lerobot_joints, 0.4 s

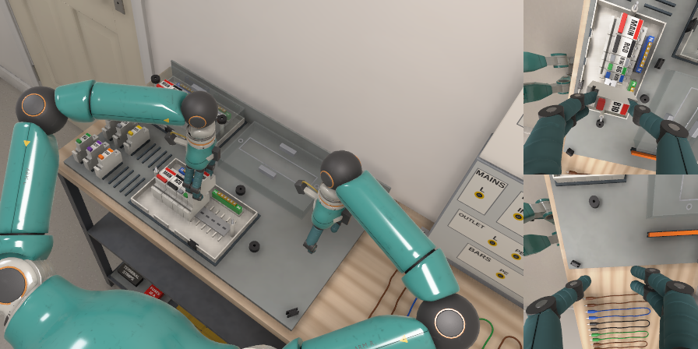R joints 145 89 -89 115 118 -97 73, 431 -253 187, 1 0 -100, 96 -28 1, 55, tips 0 -37 146, 12 36 147, -12 36 147. L joints 146 52 -90 96 -61 89 70, 476 44 173, -1 1 -100, 100 -5 -1, 44, tips 0 29 146, 12 -25 147, -12 -39 147. Torso joints 351. Base. Camera -137 -274 1126, 57 17 -80, 35 -94 6
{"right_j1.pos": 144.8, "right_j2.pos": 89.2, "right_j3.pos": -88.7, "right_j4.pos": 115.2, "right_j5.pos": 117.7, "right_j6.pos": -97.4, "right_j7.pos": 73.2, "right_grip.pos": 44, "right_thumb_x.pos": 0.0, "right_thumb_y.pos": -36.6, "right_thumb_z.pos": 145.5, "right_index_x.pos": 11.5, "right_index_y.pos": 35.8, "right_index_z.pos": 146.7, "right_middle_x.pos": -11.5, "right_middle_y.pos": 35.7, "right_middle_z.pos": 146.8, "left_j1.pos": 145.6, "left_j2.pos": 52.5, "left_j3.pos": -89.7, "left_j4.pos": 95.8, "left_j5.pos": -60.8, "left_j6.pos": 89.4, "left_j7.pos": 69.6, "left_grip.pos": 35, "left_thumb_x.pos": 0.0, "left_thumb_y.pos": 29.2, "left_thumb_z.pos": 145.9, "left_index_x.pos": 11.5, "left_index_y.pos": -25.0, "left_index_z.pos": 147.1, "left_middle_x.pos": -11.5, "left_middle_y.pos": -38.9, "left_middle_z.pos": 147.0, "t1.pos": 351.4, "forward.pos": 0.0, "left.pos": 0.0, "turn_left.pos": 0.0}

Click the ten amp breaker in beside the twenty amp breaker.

{"right_j1.pos": 144.8, "right_j2.pos": 89.2, "right_j3.pos": -88.7, "right_j4.pos": 115.2, "right_j5.pos": 117.8, "right_j6.pos": -97.3, "right_j7.pos": 73.2, "right_grip.pos": 44, "right_thumb_x.pos": 0.0, "right_thumb_y.pos": -36.0, "right_thumb_z.pos": 145.1, "right_index_x.pos": 11.5, "right_index_y.pos": 36.1, "right_index_z.pos": 146.7, "right_middle_x.pos": -11.5, "right_middle_y.pos": 36.0, "right_middle_z.pos": 146.8, "left_j1.pos": 140.7, "left_j2.pos": 52.2, "left_j3.pos": -91.5, "left_j4.pos": 100.5, "left_j5.pos": -65.5, "left_j6.pos": 83.5, "left_j7.pos": 72.1, "left_grip.pos": 23, "left_thumb_x.pos": 0.0, "left_thumb_y.pos": 16.0, "left_thumb_z.pos": 142.2, "left_index_x.pos": 11.5, "left_index_y.pos": -3.9, "left_index_z.pos": 139.6, "left_middle_x.pos": -11.5, "left_middle_y.pos": -38.6, "left_middle_z.pos": 147.0, "t1.pos": 351.4, "forward.pos": -0.1, "left.pos": 0.0, "turn_left.pos": 0.0}
